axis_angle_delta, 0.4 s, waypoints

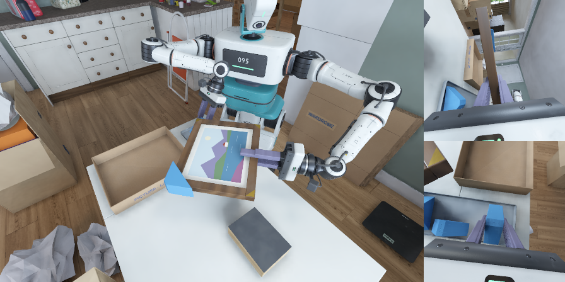R 375 -89 71, 40 -19 -90, -44 -90 0, 43. L 552 184 181, 29 -96 1, 1 1 100, 20. Base. Camera 975 324 675, -61 -37 -70, -49 87 -3

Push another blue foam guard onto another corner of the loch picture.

right position: 9.6 -5.4 9.7; rotation: 0.91 -0.24 0.34 22.4; gripper: 3.4
left position: 1.4 -2.0 1.0; rotation: -0.23 -0.06 0.97 5.6; gripper: 0.0
base: 0.0 0.0 0.0
